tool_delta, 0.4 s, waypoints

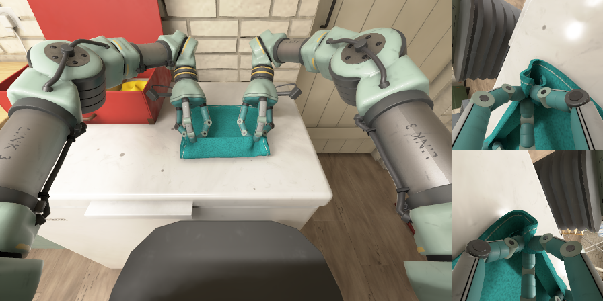R 78 358 364, -11 63 -76, -82 -49 -29, 6, tips 0 -12 143, 9 4 144, -10 7 143. L -85 358 360, 13 64 -76, -84 48 26, 5, tips 0 11 143, 8 -6 144, -8 -6 143. Base. Head 0 48. Camera 400, 0 75 66, 100 0 0

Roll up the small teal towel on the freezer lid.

R502500502500500500506t500518488i475486480m525484480 L501500501500500500507t500482489i477516480m523514482 B500500500
